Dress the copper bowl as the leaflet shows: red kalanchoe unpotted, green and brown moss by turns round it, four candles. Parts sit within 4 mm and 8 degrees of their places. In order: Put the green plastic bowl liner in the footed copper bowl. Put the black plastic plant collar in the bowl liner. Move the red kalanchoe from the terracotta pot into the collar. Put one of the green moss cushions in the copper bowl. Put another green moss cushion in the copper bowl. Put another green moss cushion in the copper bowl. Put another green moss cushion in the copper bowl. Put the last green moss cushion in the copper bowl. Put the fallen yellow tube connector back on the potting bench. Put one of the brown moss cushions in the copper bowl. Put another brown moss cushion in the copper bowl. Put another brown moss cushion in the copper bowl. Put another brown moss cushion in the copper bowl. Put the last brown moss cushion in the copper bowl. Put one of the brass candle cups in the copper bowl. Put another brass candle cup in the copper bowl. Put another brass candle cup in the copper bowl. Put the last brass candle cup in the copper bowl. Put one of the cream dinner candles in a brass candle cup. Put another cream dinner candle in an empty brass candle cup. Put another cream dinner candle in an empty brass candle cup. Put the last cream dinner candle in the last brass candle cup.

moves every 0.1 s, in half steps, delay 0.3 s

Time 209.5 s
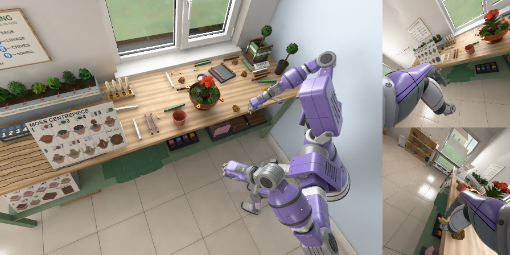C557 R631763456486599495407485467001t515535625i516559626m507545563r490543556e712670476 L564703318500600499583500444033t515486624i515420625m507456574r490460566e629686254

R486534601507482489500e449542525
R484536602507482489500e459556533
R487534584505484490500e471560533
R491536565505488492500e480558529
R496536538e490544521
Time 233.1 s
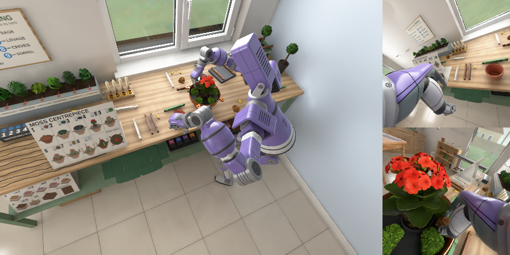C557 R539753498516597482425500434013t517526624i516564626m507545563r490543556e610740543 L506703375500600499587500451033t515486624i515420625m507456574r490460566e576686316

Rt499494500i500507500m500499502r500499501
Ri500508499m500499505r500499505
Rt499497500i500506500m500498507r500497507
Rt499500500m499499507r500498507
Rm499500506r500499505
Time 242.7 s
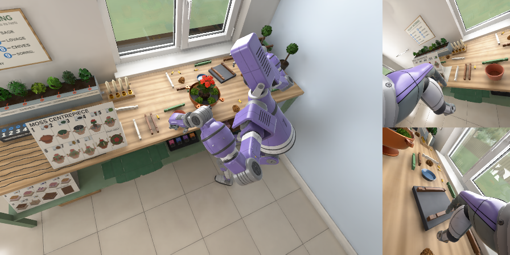C557 R627765567496599514404493529032t515514624i516579625m506544574r490540566e699744506 L506703375500600499587500451033t515486624i515420625m507456574r490460566e576686316

R531494507505506493500
hold
R500500500
hold
R499504498
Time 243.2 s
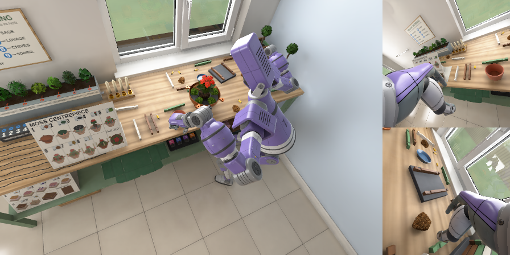C557 R646760572510597524408500539032t515514624i516579625m506544574r490540566e703742498 L506703375500600499587500451033t515486624i515420625m507456574r490460566e576686316

R495524491500498500500
R493548486501496502500
R493564486501494502500
R494572485500494500500
R497562495500496500500
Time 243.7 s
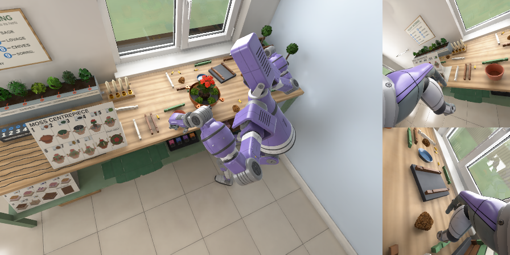C557 R645764571511597524408501539032t515514624i516579625m506544574r490540566e703742497 L506703375500600499587500451033t515486624i515420625m507456574r490460566e576686316

R502546504
R503526505
hold
hold
hold
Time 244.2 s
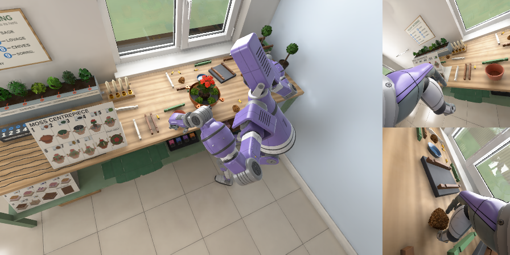C557 R644779569509597524406500535032t515514624i516579625m506544574r490540566e701749491 L506703375500600499587500451033t515486624i515420625m507456574r490460566e576686316

Rt500506500i500495500
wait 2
Rt500504500i500496500
Ri500496500
Rt500503500
Rt500503500i500496500
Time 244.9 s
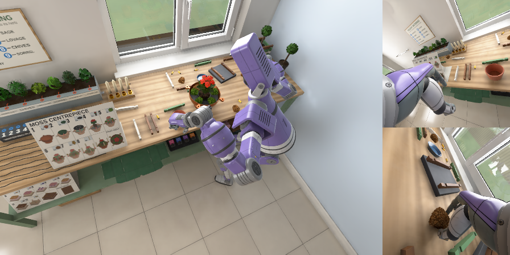C557 R644780569509597524406500535025t515519624i516575625m506544574r490540566e701749491 L506703375500600499587500451033t515486624i515420625m507456574r490460566e576686316

Rt499504500i499496500
Rt499500500i499500500
Rt500504499i500496499m500500499r500500499
Rm500500497r500500497
Rt501505499i501495499
Rm500500497r500500497
Rm500500497r500500497
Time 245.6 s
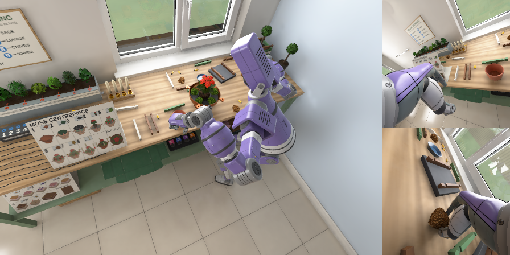C557 R644780569509597524406500535020t515522624i515571625m506544574r490540566e701749491 L506703375500600499587500451033t515486624i515420625m507456574r490460566e576686316

Ri500495499m500500497
Rt500505499m500500497r500501498
Rr500501498
R500480500m500500498
R500448500r500501498
R496430497500496500500t501505499i501495499
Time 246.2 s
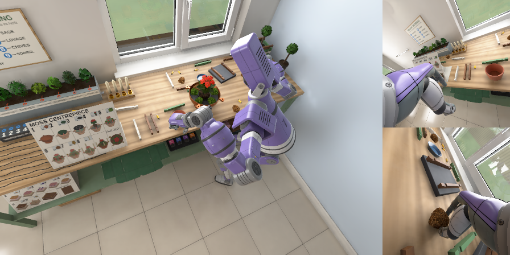C557 R644780569509597524406500535018t515524624i515570625m506544568r490540561e701749491 L506703375500600499587500451033t515486624i515420625m507456574r490460566e576686316

R490434489503488501500t501506499i501494499m500501499
R480450483504478503500r500500499
R473470478504470503500t500507499i501493499m500501498r500501499
R468484474505464502500r500501498
R470490473506464503500t500507499i501493499m500500498
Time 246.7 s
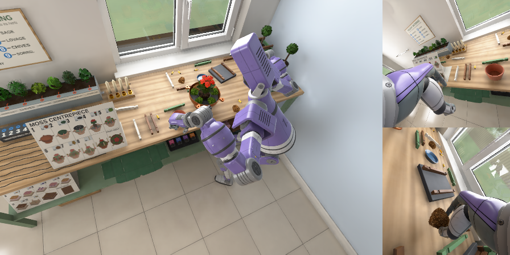C557 R643767568508596526405499532017t515524624i515569625m506544566r490542558e703744494 L506703375500600499587500451033t515486624i515420625m507456574r490460566e576686316

R467490472506462503500t501508499i501493499e493510508
R467490472506462503500
R467490472505462504500
R468490474505464504500i501492498
R468490474506464503500
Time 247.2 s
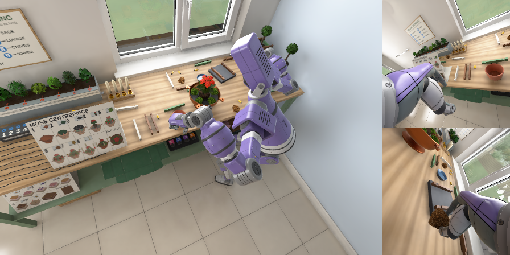C557 R635762561496595532400496500017t515525624i515568625m506545564r490543556e703744496 L506703375500600499587500451033t515486624i515420625m507456574r490460566e576686316

R468490474506464503500
R468490474506464503500t500508498r500500499
R468490474505464504500
R468490474504464503500
R469490475505464502500
